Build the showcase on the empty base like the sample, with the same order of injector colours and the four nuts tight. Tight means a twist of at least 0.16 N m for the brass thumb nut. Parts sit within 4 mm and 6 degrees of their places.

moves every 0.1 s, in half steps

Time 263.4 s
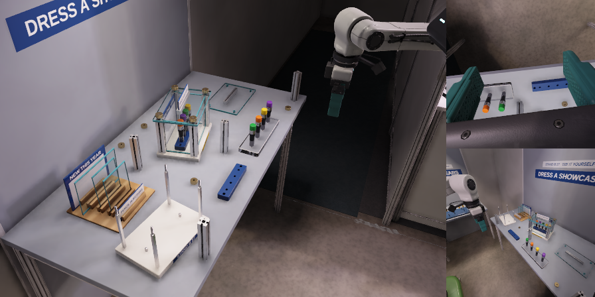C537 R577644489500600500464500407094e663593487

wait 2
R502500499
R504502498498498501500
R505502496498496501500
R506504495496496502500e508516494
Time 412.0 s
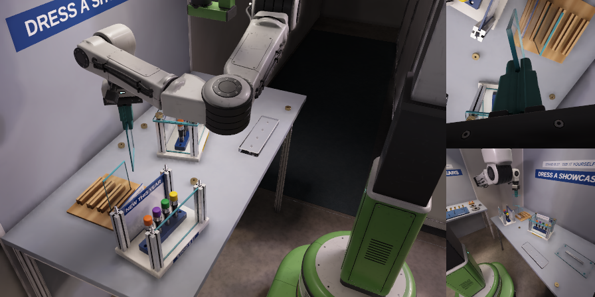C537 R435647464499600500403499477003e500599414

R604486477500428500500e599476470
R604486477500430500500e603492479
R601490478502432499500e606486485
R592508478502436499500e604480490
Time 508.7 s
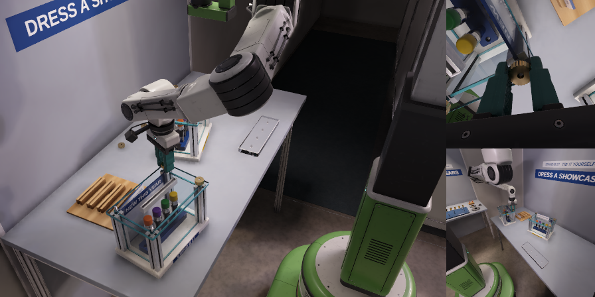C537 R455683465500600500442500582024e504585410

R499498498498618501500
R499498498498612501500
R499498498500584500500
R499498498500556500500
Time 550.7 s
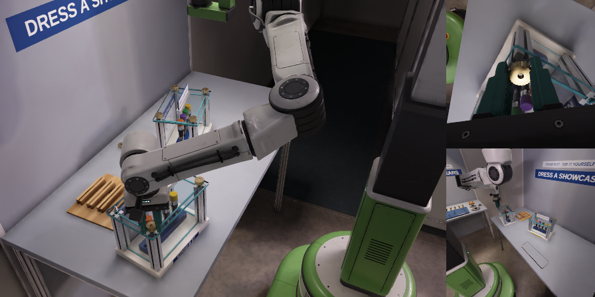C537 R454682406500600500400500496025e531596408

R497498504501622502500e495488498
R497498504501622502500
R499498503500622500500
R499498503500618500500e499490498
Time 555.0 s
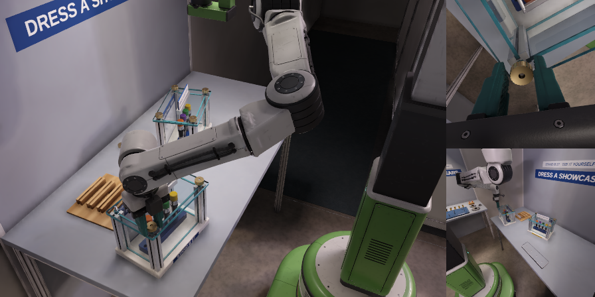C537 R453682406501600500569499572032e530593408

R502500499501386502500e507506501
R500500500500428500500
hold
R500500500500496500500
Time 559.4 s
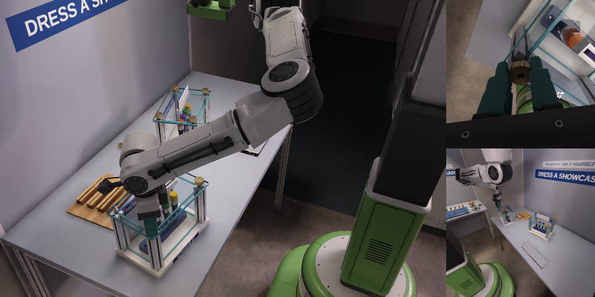C537 R453682406500600500476500597024e527587407

hold
hold
R501498502500500500510
R501498502500500500507
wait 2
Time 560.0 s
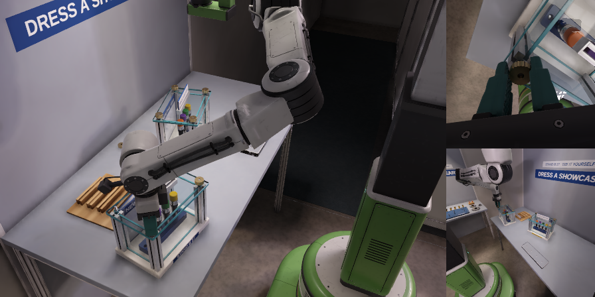C537 R453682406500600500477500597026e528587407

hold
R500500500
R500500500500492500500
R500500500500450500500e497496499
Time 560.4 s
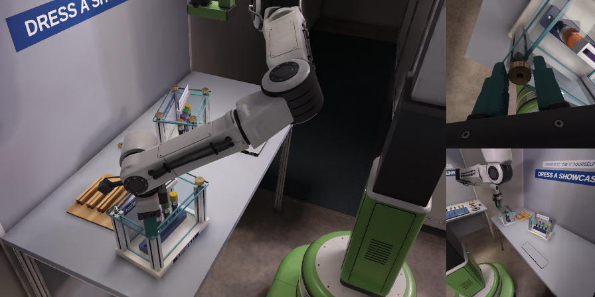C537 R453682406500600500471500596031e528587407

R500500500500404500500
R500498500500382500500e500502500
R500498500500378500500
R500500500500378500500e500498500
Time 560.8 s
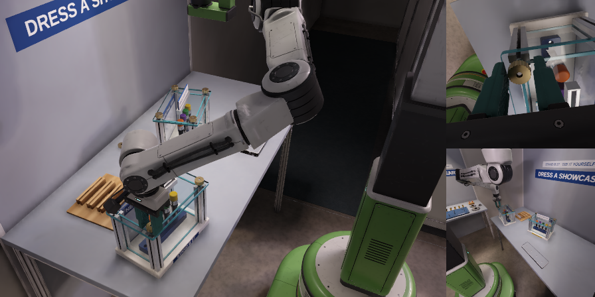C537 R453682406500600500409500541031e528587407

R500500500501378502500
R500498500500378500500
R502500499500378500500e500502500
R500500500500378500500
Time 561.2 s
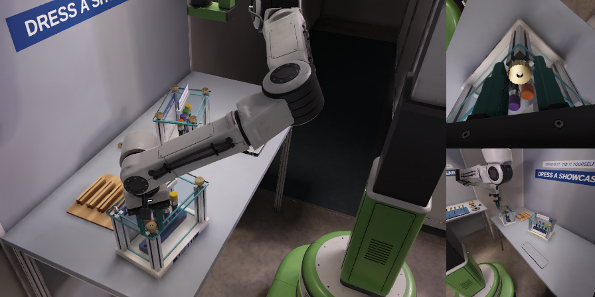C537 R453682406500600500411500454031e528588407

R500500500500378500500e500500500
R500500500500378500500
R498498501500380500500
R500498500500378500500e503506501
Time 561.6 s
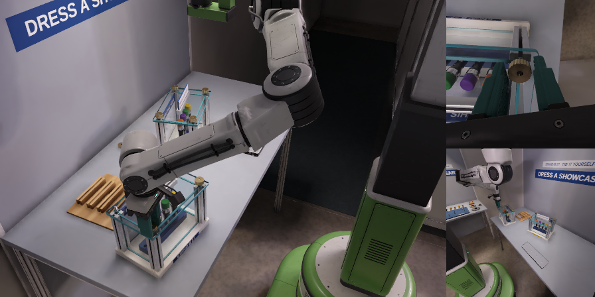C537 R453682406500600500480500402031e528589407

R500500500500378500500e500498500
R503500501500378500500
R501500502500378500500
R500500500500378500500e503506501
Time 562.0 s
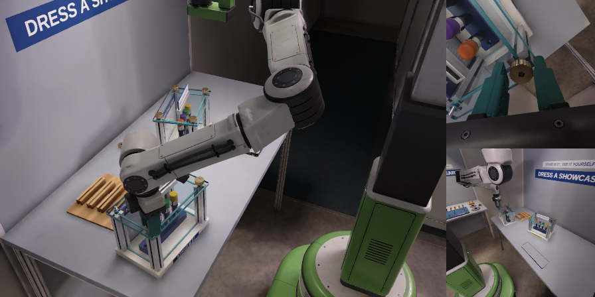C537 R453682406500600500564499423031e529590407

R500500500500378500500
R500498500500378500500e500500500
R500500500500378500500
R500500500500378500500
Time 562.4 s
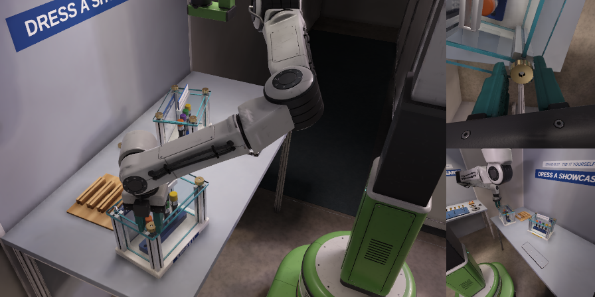C537 R453682406501600500600499502031e529591407

R500500500500378500500e503508501
R500498500500378500500
R500498500498378501500e503506501
R501500502498378501500
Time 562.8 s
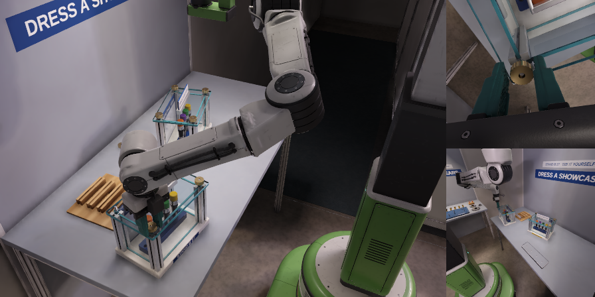C537 R453682406501600500561500579031e530593408

R500500500500386500500e507504501
R502500499500428500500
R500500500500474500500
hold
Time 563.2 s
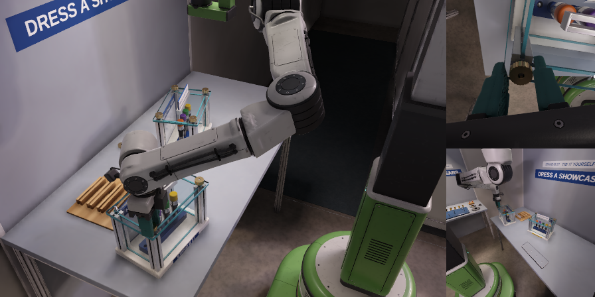C537 R453682406500600500522500598031e530594408

hold
R500498500500500500469
hold
hold
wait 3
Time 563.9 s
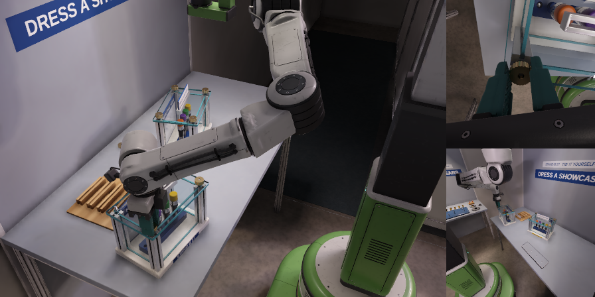C537 R453682406500600500522500598024e530594408

R500500500500508500500
R500500500500550500500
R500500500500596500500e497494499
R502500499500618500500
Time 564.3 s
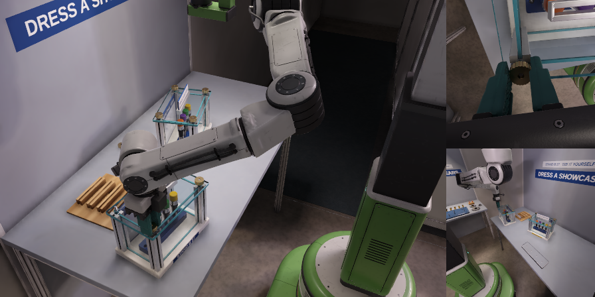C537 R453682407501600500554500584024e530593408

R502500499500620500500e495488498
R499500498500620500500
R499500498500622500500e495488498
R499500498500622500500
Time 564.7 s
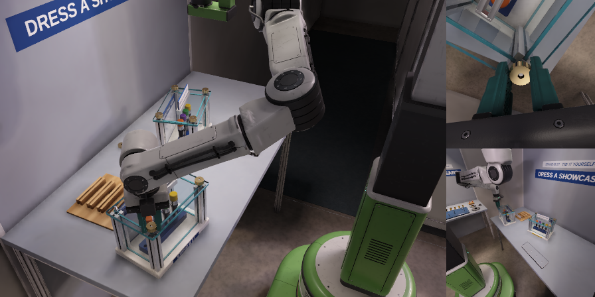C537 R454682407500600500599500511024e529591407

R498500496500622500500
R498500496500622500500e497492499
R496500497500622500500
R496500497500622500500e493490499
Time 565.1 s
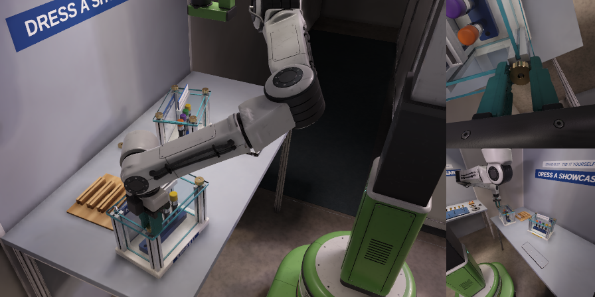C537 R454682407501600500570500429024e529590407

R495500498500622500500
R495500498499622503500
R495500498499622503500e497494499
R496500500501624502500
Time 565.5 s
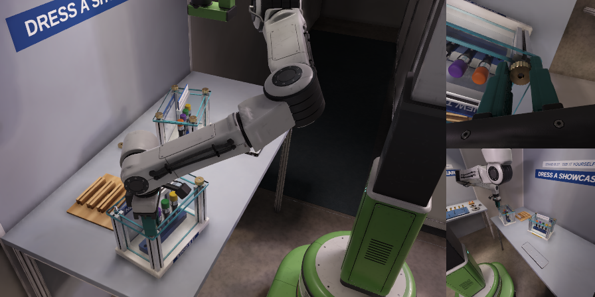C537 R454682406501600500489500401024e528589407

R496500500501624502500
R494500501501622502500e496496500
R495500503501622502500
R495500503501622502500
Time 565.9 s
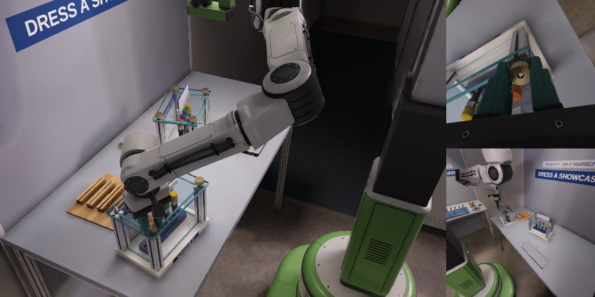C537 R454682406500600499415500447024e528588407

R496500502501622502500e497494499
R497500504500622500500
R497500504500622500500
R497500504502622499500e500498500
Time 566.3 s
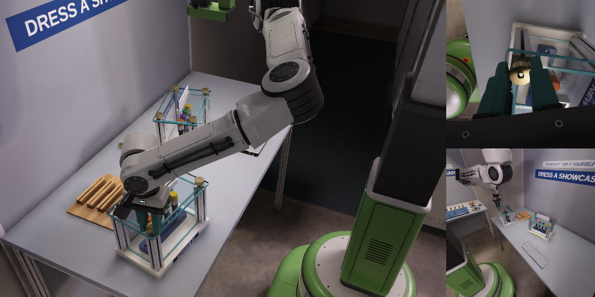C537 R454682406500600499406500533024e528587407

R499500503502622499500
R499500503502622499500
R499500503500614500500e500496500
R501500502500572500500
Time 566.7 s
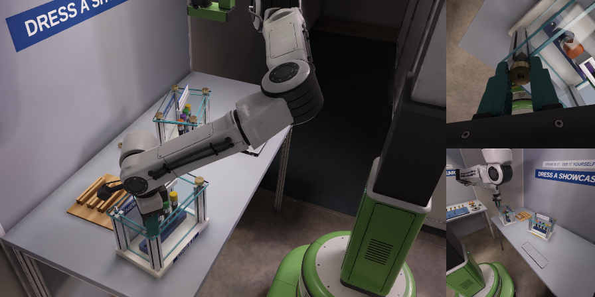C537 R453682406500600500465500594024e527587407

R501500502500528500500
hold
hold
R501500502500500500510
R501500502500500500508
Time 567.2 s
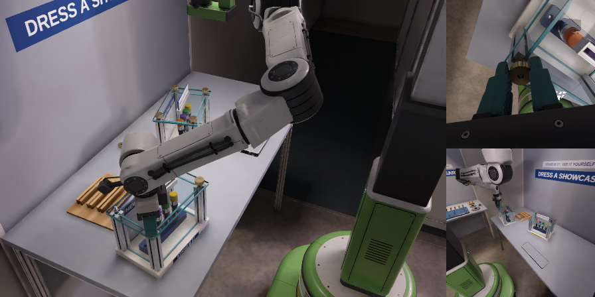C537 R453682406500600500477500597024e527587407

hold
hold
R500498500500490500500
R500498500500450500500
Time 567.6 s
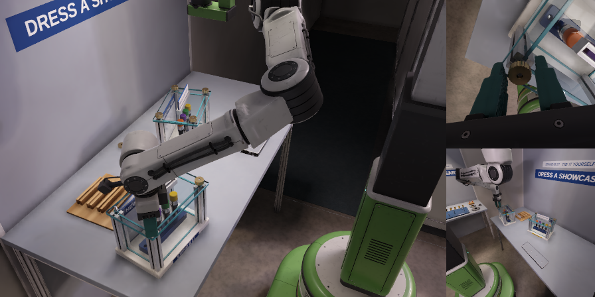C537 R453682406500600500475500597032e527587407

R500500500500406500500e500502500
R502500499500382500500
R500498500500378500500e500500500
R500500500500378500500
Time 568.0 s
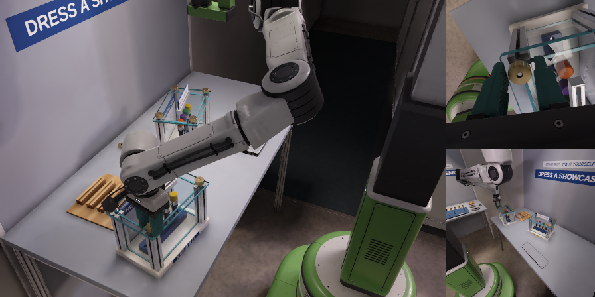C537 R453682406500600500414500551032e528587407

R500500500500378500500e500500500
R502500499500378500500
R500498500500378500500e500500500
R500500500500378500500
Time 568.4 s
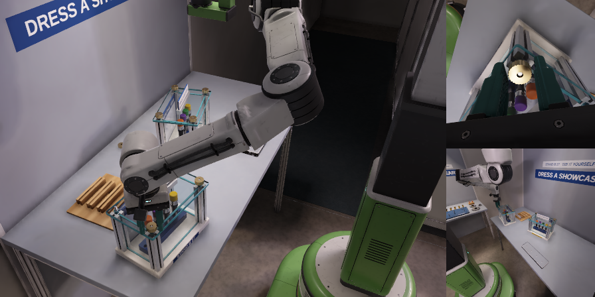C537 R454682406500600500406500465032e528588407

R500500500500378500500e500502500
R500500500500378500500
R498498501500378500500e500502500
R498498501500378500500
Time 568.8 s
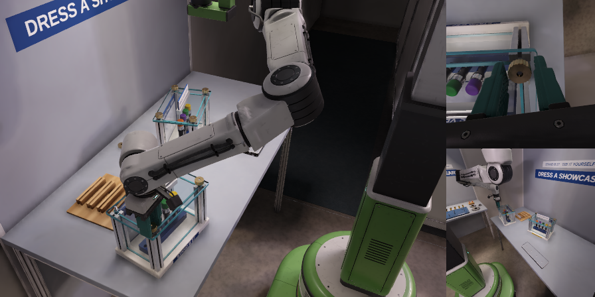C537 R453682406500600500469500405032e528589407

R500500500500378500500e500500500
R503500501500378500500
R502500499500378500500
R500500500500378500500e503506501
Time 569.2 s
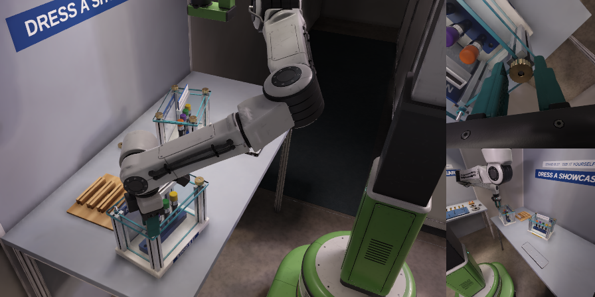C537 R453682406500600500555500416032e529590407

R500500500500378500500
R500498500500378500500e503506501
R500500500500378500500
R500500500500378500500e503506501
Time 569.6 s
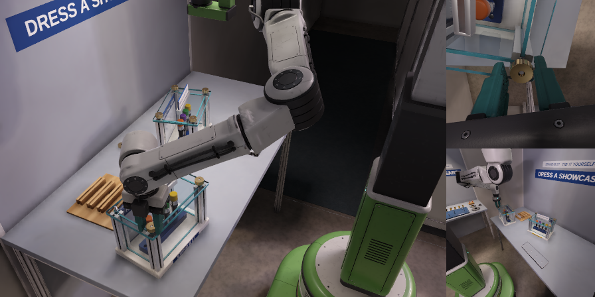C537 R453682406500600500600500491032e529591408

R501500502500378500500
R500498500500378500500e504502500
R500498500500378500500
R500498500500378500500e503506501
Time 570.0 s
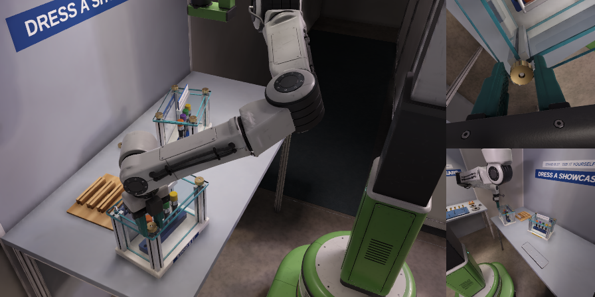C537 R453682406501600500569500572032e530593408

R500500500500386500500
R500500500500428500500
hold
hold
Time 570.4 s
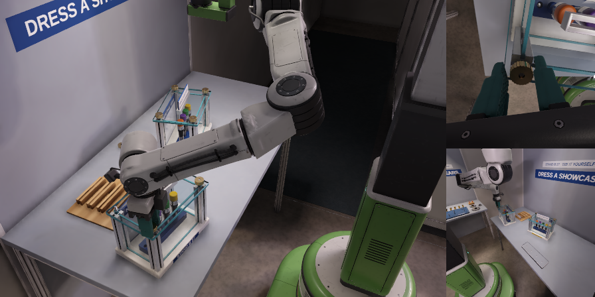C537 R453682406500600500522499598032e530594408

hold
R500500500500500500468
hold
hold
hold
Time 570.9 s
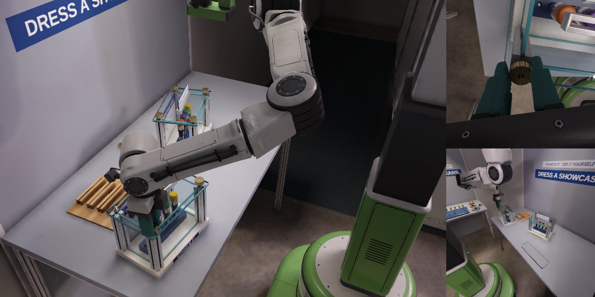C537 R453682406500600501522499598025e530594408

hold
hold
R500500500498526501500
R500500500498574501500e495490498
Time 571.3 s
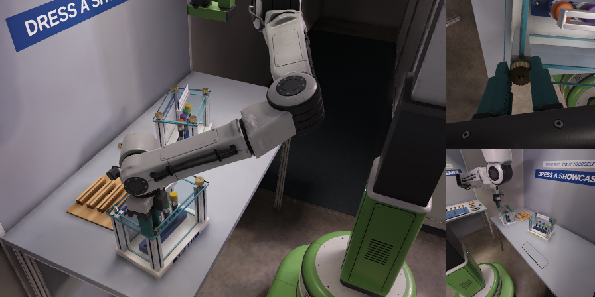C537 R453682406500600500536500593024e530594408

R500500500500608500500
R500500500500620500500e495488498
R499500498500622500500
R499500498500622500500e497492499
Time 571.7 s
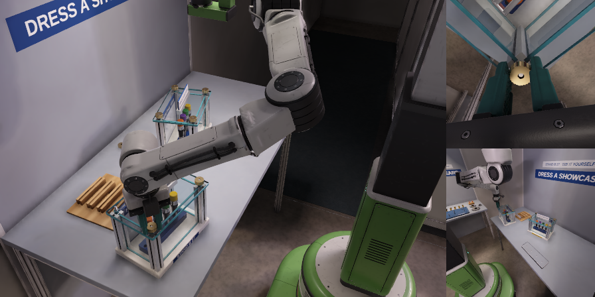C537 R454682407500600500595500533024e530592408

R499500498500622500500
R498500496500624500500e495488498
R498500496500624500500
R496500497498622501500
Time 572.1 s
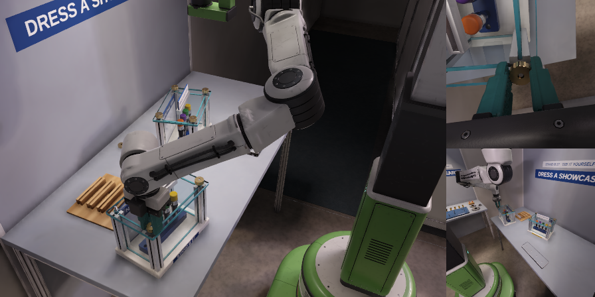C537 R454682407501600500584500446024e529590407

R496500497499622503500e497492499
R495500498501622502500
R495498498498622501500
R495498498499622503500e497492499
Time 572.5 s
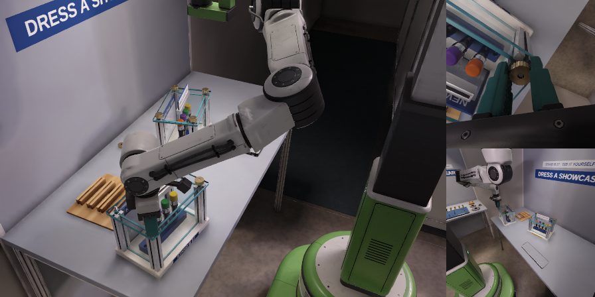C537 R454682406501600500511500401024e529589407

R496498500501622502500
R496498500501622502500
R494498501501622502500e496498500
R494498501501622502500
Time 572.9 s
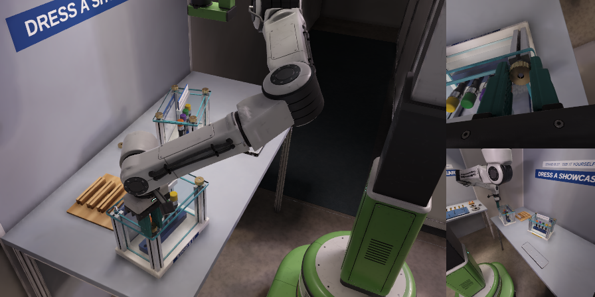C537 R454682406501600500429500429024e528588407

R495498503501622502500e496496500
R496498502501622502500
R496498502501624502500e497494499
R497498504503624501500
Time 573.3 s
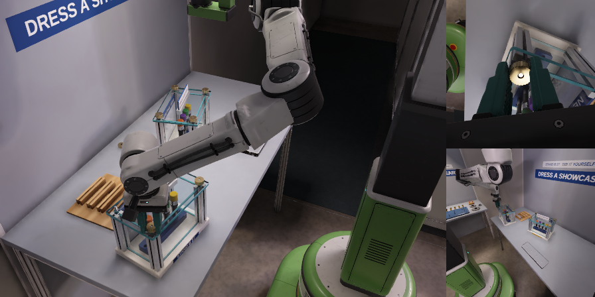C537 R454682406500600500401500512024e528587407

R497498504502622499500
R499498503500622500500e496498500
R499498503500622500500
R499498503500622500500e496496500
